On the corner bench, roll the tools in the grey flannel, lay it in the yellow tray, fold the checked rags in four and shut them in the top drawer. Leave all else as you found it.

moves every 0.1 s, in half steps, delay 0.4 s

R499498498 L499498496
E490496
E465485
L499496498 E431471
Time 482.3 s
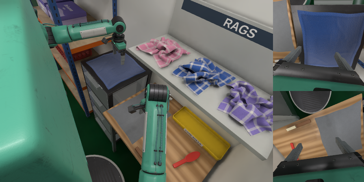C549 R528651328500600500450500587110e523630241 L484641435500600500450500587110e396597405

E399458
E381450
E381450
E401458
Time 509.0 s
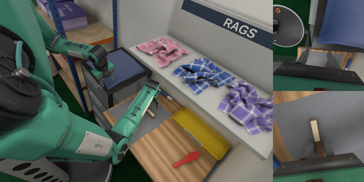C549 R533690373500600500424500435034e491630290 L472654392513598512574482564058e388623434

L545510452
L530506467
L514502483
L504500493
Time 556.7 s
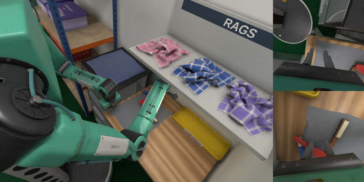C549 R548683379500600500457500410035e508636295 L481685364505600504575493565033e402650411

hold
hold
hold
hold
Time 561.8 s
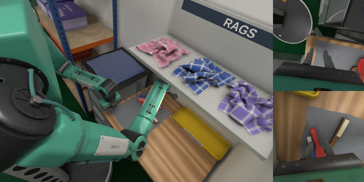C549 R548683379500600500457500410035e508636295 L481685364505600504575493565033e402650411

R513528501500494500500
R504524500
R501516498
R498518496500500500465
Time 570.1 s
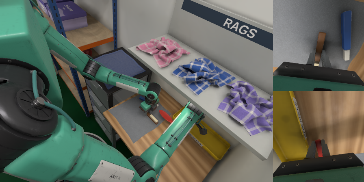C549 R580682336500600500425500434019e515635269 L536692367500600501576500565019e448637398

hold
hold
hold
L495490502
L490482506
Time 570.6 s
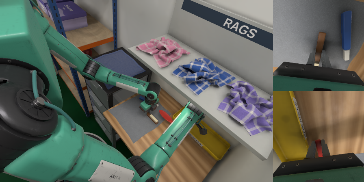C549 R580682336500600500425500434019e515635269 L536691367500600500576500565019e447637398

L478484515500500500500
L468490521
L460498526
L464502523
L472510517
L486512508500500500513
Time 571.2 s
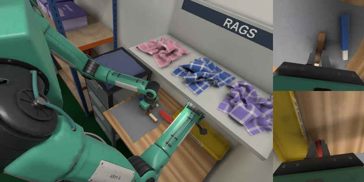C549 R580682336500600500425500434019e515635269 L534689368500600500576500565019e446638400

L494510503
hold
hold
R497496501
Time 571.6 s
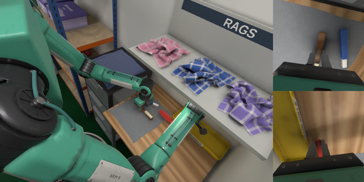C549 R580682336500600500425500434019e515635269 L527690373500600500576500565019e439640404

hold
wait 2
L498482499500500500503
L499466502500498500505
L506462515500492500500
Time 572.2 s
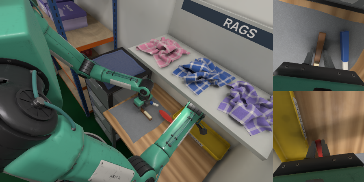C549 R580682336500600500425500434019e515635269 L526692373500600500576500565032e438641404

L514470528500484500500
L523482541500476500500
L531492547500470500504
L533498551500466500500
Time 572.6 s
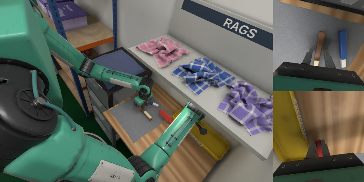C549 R580682336500600500425500434019e515635269 L527687373500600500575500566037e439640405

L531500550500466500500
L526510543500472500500
L519522531500480500500
L511528518501490498500
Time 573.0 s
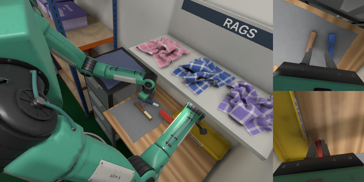C549 R580682336500600500425500434019e515635269 L532684382500600500562500579041e442638406

L502526508
L499516502
hold
hold
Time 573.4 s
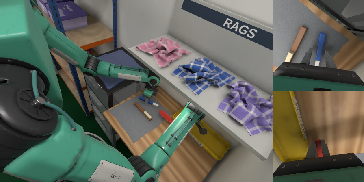C549 R580682336500600500425500434019e515635269 L538688390499600499546501589041e446636405

L497498501500500500492
hold
hold
L497496501500500500492
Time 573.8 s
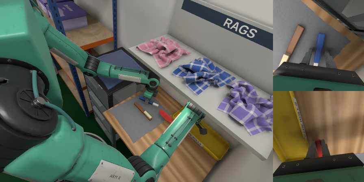C549 R580682336500600500425500434019e515635269 L538691390500600500546500589041e446636405

hold
L497498501500500500492
hold
L497498501500500500492
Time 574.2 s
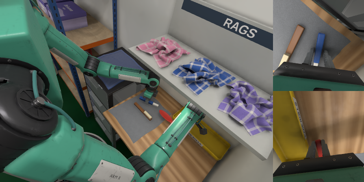C549 R580682336500600500425500434019e515635269 L538691390500600500546500589025e446636405

hold
L497498501500500500492
hold
hold
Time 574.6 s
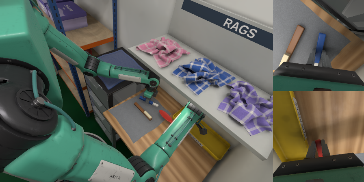C549 R580682336500600500425500434019e515635269 L538691390499600500546500589019e446636405

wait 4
L497488501
L497478498
L493476489501508498500
L488480477500518500500
L484488468500524500500
L482494462500528500500
L479498460500530500500
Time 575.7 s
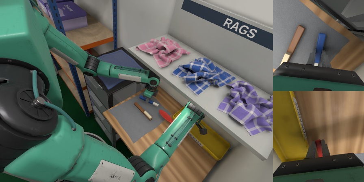C549 R580682336500600500425500434019e515635269 L538689390499600500546500589019e446636405

L479498463498530499500
L480502466497528501500
L483506470499524502500
L488512480500514500500
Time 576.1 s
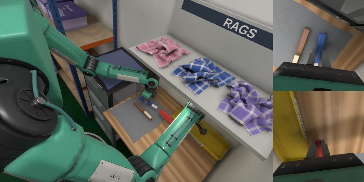C549 R580682336500600500425500434019e515635269 L536686385500600500557500582019e445637405

L493514492
L496510500
hold
hold
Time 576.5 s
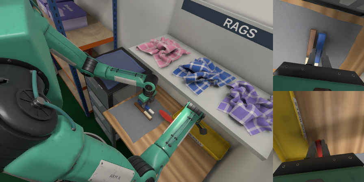C549 R580682336500600500425500434019e515635269 L532687377499600500574500567019e443638405

hold
L497498501500500500510
L497498501500500500509
hold
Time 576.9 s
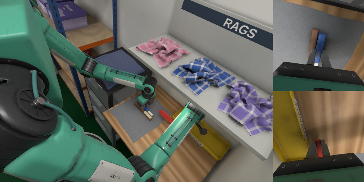C549 R580682336500600500425500434019e515635269 L531689376500600500576500565019e443638404

hold
R493498505 L497492501
R483498509 L497476501
R473498515 L500466509500500500504
R465498521 L499464522
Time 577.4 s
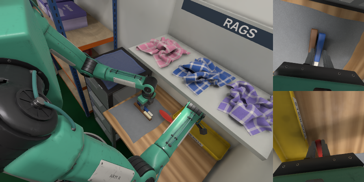C549 R580682336500600500425500434019e515635269 L531689376500600500576500565028e443638404

R460498526 L502476538
R458498525e479514516 L503490552
R458498525 L508498560
R458498525 L508500562
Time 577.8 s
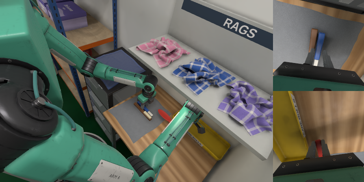C549 R577682338500600500425500434019e514636270 L531686376500600500576500565031e443638405

R458498525 L507500561
R457500524 L507500561
R459498523 L508500562
R459498523 L508500562
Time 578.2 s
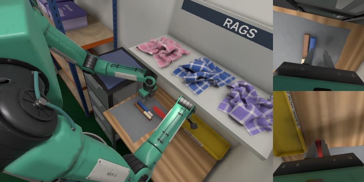C549 R569682343500600500425500434019e510639272 L533683386499600500576501566032e443636410

R458500525 L506504559
R458500525 L508510555
R459500523 L509516542
R462500522 L506520526
